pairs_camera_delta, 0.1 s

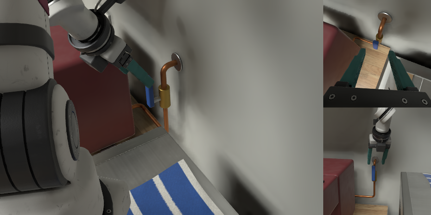R -48 -62 805, 39 35 85, 72 45 -52, 52. Camera 1660, -5 -75 -66

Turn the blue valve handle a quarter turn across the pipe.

position x=+0 y=+0 z=+5 rotation rx=-0.4 ry=-1.2 rz=-4.0
